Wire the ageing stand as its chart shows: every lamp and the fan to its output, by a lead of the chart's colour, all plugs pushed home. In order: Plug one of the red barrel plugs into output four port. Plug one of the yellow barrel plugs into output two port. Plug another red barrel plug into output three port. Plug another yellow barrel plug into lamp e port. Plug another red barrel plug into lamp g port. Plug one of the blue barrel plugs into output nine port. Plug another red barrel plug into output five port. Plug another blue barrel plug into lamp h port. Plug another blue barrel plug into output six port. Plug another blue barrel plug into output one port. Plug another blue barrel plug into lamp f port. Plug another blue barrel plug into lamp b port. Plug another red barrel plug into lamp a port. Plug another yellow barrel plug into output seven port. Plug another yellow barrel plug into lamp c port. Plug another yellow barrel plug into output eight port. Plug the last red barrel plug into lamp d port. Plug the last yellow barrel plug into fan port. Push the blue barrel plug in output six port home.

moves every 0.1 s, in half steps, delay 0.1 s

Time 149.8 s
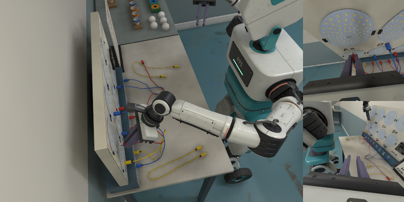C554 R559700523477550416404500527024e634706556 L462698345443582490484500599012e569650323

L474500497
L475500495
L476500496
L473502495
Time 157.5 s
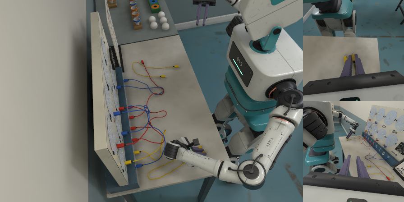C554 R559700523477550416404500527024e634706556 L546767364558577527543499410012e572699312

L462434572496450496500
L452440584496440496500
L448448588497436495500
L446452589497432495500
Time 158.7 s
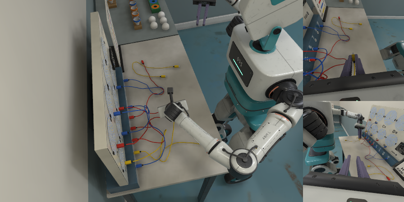C554 R559700523477550416404500527024e634706556 L509739419498576565596483523012e563690319

L424488585504434496500
L424494580504432496500
L425504573504432496500
L426514566504432496500
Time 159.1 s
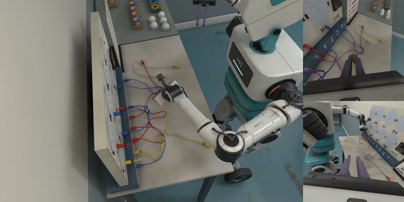C554 R559700523477550416404500527024e634706556 L493736437470575559572477565012e553681331

L428524558505432497500
L428532549506430499500
L428544540509428500500
L428560531509430500500
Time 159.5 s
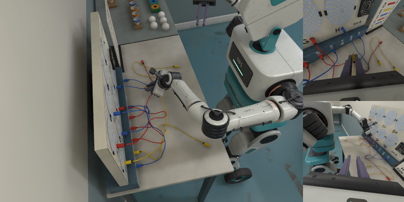C554 R559700523477550416404500527024e634706556 L475744450444574538524470592012e543680357

L427572519507436501500
L425580506504448503500
L431572496502464504500
L446550491501482502500
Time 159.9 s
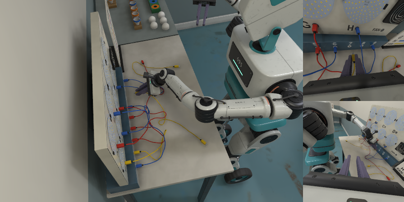C554 R559700523477550416404500527024e634706556 L461758453434573519489466594012e542690375

L466526490501494502500
L486510494
hold
L499502498
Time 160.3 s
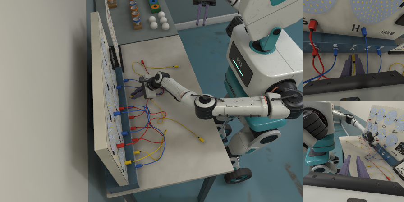C554 R559700523477550416404500527024e634706556 L455763452433572516485465593012e543696382

hold
L495500498498498501500
L485500496
L477502498
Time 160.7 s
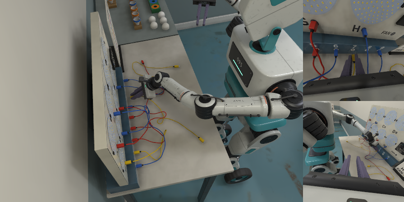C554 R559700523477550416404500527024e634706556 L454763451432572515484466593012e544696383

L474502497
L478500495
L486498498
hold
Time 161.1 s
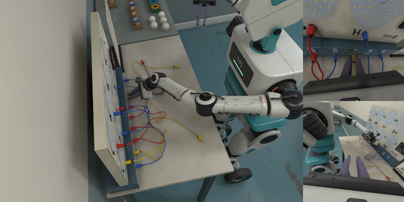C554 R559700523477550416404500527024e634706556 L450763451433572515484466593012e544697386

hold
hold
L498502501500500500500
hold
hold
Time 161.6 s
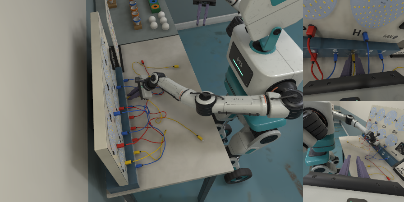C554 R559700523477550416404500527024e634706556 L450763451433572515484466593012e544697386

hold
L500500500
hold
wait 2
L500500500500500500515
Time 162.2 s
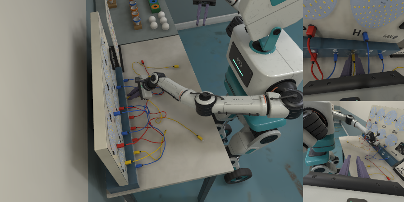C554 R559700523477550416404500527024e634706556 L450763451433572515484466593012e544697386

L500500500500500500506
hold
hold
hold
hold
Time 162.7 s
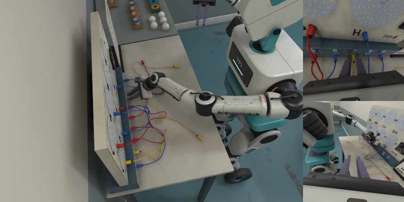C554 R559700523477550416404500527024e634706556 L450763451433572515484466593018e544697386

hold
L499502498
L499502498499502503500
hold
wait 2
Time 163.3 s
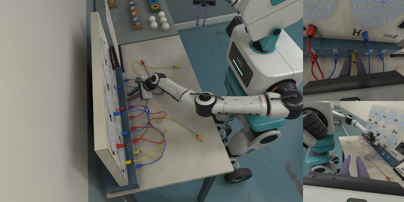C554 R559700523477550416404500527024e634706556 L450763451432572515485466593018e544697385

L500500500500500500482
hold
hold
hold
hold
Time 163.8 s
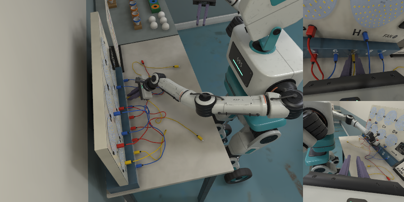C554 R559700523477550416404500527024e634706556 L450763451432572515485466593012e544697385

hold
L493500499
L487500497
L485502496
hold
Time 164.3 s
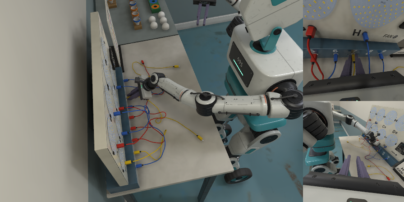C554 R559700523477550416404500527024e634706556 L450763451433572515485466593012e545697386

hold
hold
L492502497510500502500
L492502497518500505500
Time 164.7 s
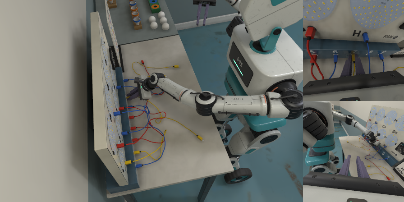C554 R559700523477550416404500527024e634706556 L449763451432572516485466593012e545697387

L487502495513500505500
L482500495505498502500
hold
hold
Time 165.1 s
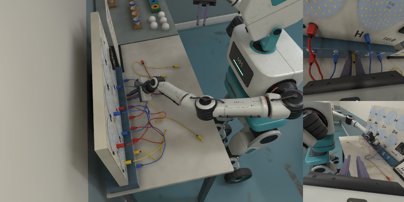C554 R559700523477550416404500527024e634706556 L449763450432570522485458590012e544698382

L492502497
L496502497
L499502498
hold
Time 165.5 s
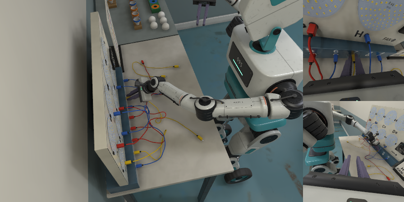C554 R559700523477550416404500527024e634706556 L449763450431569521486458589012e544698381

hold
L499500498500500500515
L499500498500500500512
hold
hold
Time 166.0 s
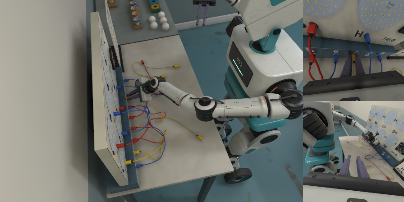C554 R559700523477550416404500527024e634706556 L449763450431569522486457589012e544698381

hold
hold
R499502498
R496508484
R493516463502498499500
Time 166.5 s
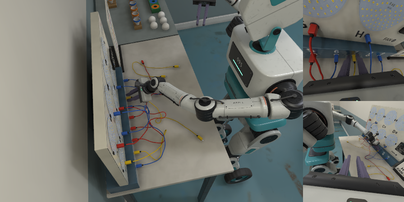C554 R559700523477550416404500527024e634706556 L449763450431569521486458589024e544698381

R487530433504490500500
R481542407506482499500 L501498502
R477550395510474497500e460492522 L512486501
R477552391513468498500e435480535 L525468501
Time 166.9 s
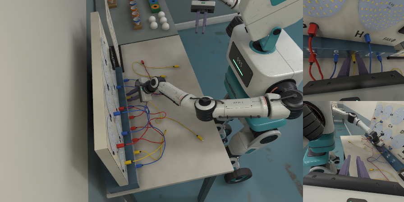C554 R556708506486553416401500517024e630706558 L449762450431569522486458589024e543697380

R478552388515466499500e420468542 L543440497499504498500
R480552387516466501500 L559416489499508494500
R482554388514468502500 L566402472500512491500
R482554388513470503500 L566404454498516492500
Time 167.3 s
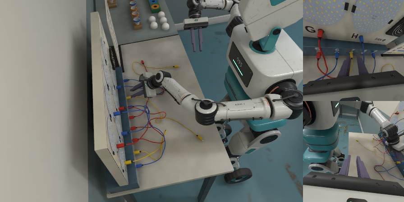C554 R551719482508562422400500490024e608695566 L460747449433570524488458590024e542686365

R482554388513470505500 L564412435496518491500e516436398
R484554387513472505500 L563422420494520492500e528436395
R484554387512474505500 L561432407491522496500
R484552387512474505500 L561444398487520497500
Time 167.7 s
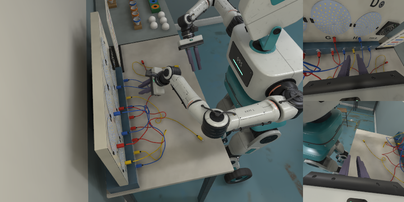C554 R548731457524570432405501468024e571680562 L474729434440574530499461592024e548674342

R484552387513474507500e335450401 L560452392488518499500
R485552385511476508500e352460377 L559460390489516501500
R485550385509476509500e373478366 L560466387488514504500
R485550385509476509500e394496358 L559470386488512504500
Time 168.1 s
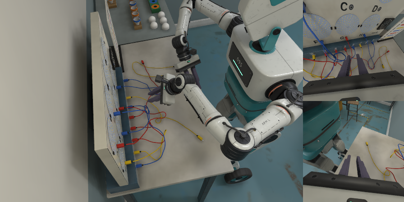C554 R546743432533577445414501449024e538672536 L488719410443576532512469594024e563669320

R482552384508478507500e415504350 L558474384489510505500
R482552384507484505500 L560480383490508507500
R482552388504490507500 L561482385491506509500
R484552396501494506500 L561482385492504511500
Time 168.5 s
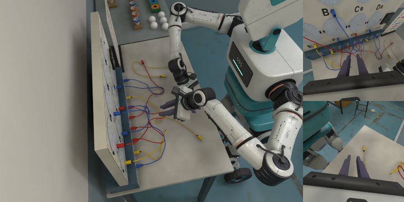C554 R543754407538581456423501437024e523675505 L501713385440575530520478595024e587671302

R487542424 L563484384492502511500
R490530453 L564486386493502513500
R494514479 L565486387492500515500
L567486387493498517500
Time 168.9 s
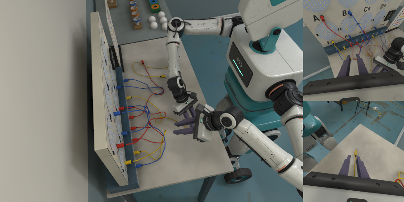C554 R541762393538582457424500435024e522681492 L515710360433570527523485596024e620680294

L569488388494498519500e663550522
L570486389492498520500e658560540
L571482391493496521500e638560559
L573480395495496521500e621562569
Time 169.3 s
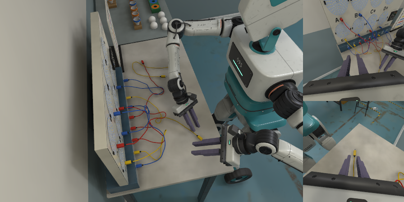C554 R541762393537582456424500435024e522681493 L529707339424561522523493597024e647689299

R500502500 L575480400495494518500e594560572
L572476411498494514500e567552563
L554478433499496507500e537534539
L532484457499496503500
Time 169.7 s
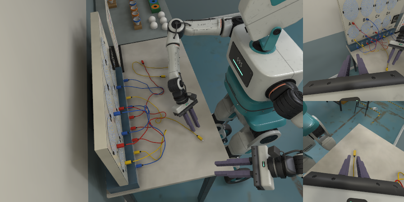C554 R541763393537582456424500435024e522681493 L547701316415550517519499598024e670704316

L513492480
L504498494
hold
hold
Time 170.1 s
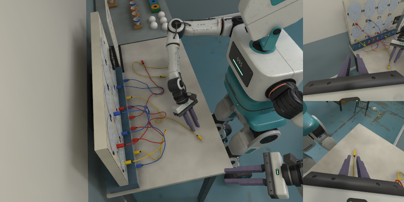C554 R541763393537582456424500435024e522681493 L550700312414549516518500598024e671704317

R507516483500496500500
R515532468500492500500
R519538466
R518534473500496500500
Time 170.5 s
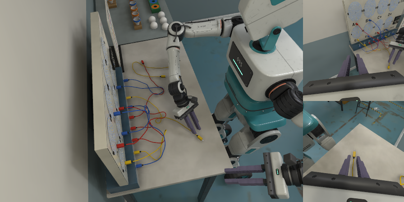C554 R543767388539582458426500433024e522685486 L550700312415550515518500598024e671704317

R515528481
R511520486
R505510493
hold
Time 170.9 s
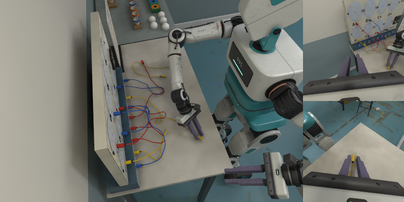C554 R546773384539582458427500432024e522688482 L550700312415550516518500598024e671704317

hold
R500500500
R500500500500500500476
hold
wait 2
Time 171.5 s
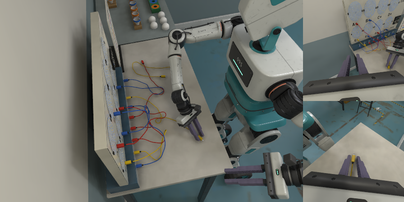C554 R546773384539582458427500432021e522688482 L550700312415550516518500598024e671704317

hold
hold
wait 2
R495482503500504500500
R486462507500510500500
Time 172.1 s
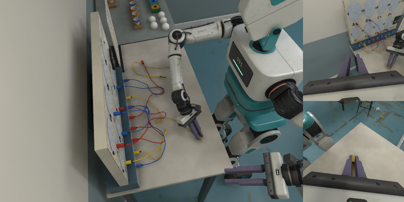C554 R546773384539582458427500432012e522688482 L550700312415550516518500598024e671704317

R463442520500526500500e498442537
R442428531502542499500
R427424536502556499500
R418428538502564499500
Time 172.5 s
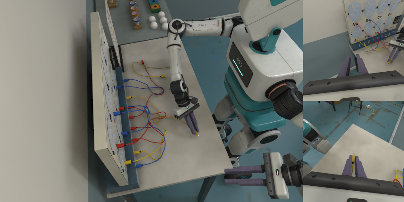C554 R538761388530582452415500447012e522676490 L550700312415550516518500598024e671704317

R414432538500564500500
R410434538500564500500
R405432538502562499500
R404432536502562499500e545406500
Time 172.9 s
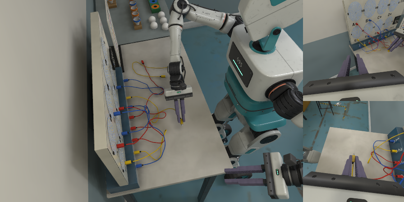C554 R519745397504582443400500493012e528656501 L550700312415550516518500598024e671704317

R404432536503562501500
R402430535501560502500
R402428535500560500500e541444484 L500500500
R404428536500562500500e526468489
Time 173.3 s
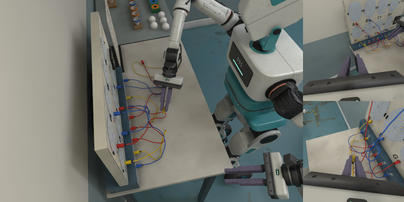C554 R495728406475582449410501544012e539635500 L550700312415550516518500598024e671704317

R408428535503564501500e510486493
R408428535501564502500e497498490
R410432534501566502500e499496471
R411434533501566502500e497498454
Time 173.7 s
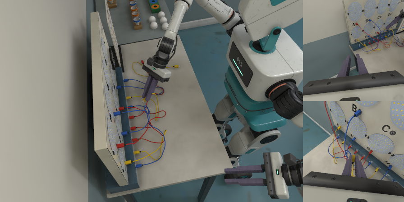C554 R477714412457583464436501577012e540634499 L550700312415550516518500598024e671704317

R410436529499560503500e491506446
R410446527499552503500e488512439
R429466515501534502500
R453484503501516502500
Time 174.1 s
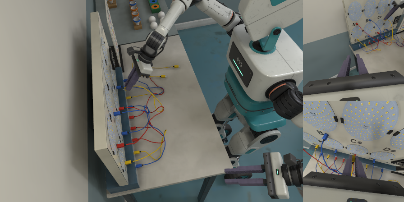C554 R455699419445582488480501598012e538637485 L550700312415550515518500598024e671704317

R475496499
hold
hold
R500500500
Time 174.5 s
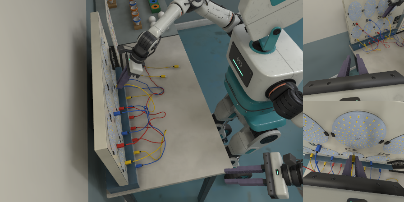C554 R451698419444582491484500599012e537638483 L550700312415550516518500598024e671704317

hold
R498500501
R488498499
R480498496
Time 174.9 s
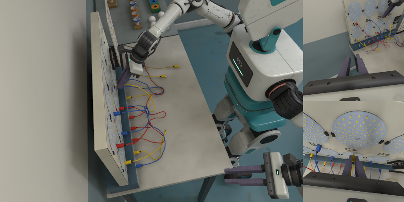C554 R450698419444582490484500599012e536639483 L550700312415550516518500598024e671704317

R477500494
R475498495
R477500498
R476500496
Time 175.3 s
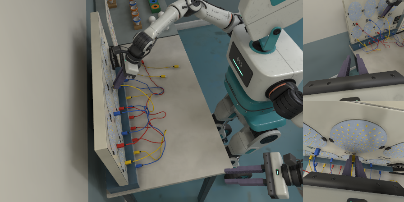C554 R446698419444583491484500599012e535642480 L550700312415550516518500598024e671704317

R479500497
R486500498
R496500500
R501498502500498504500
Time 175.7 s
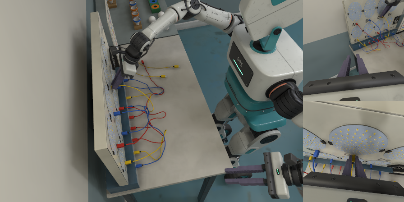C554 R444698418445583491484500599012e534643478 L550700312414549516518500598024e671704317

hold
hold
R500498500500502500514
R500498500500502500512
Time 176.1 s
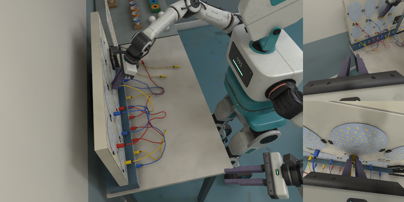C554 R444698418444582490483500599012e534642479 L550700312415550516518500598024e671704317

hold
hold
hold
R508494503500498500500
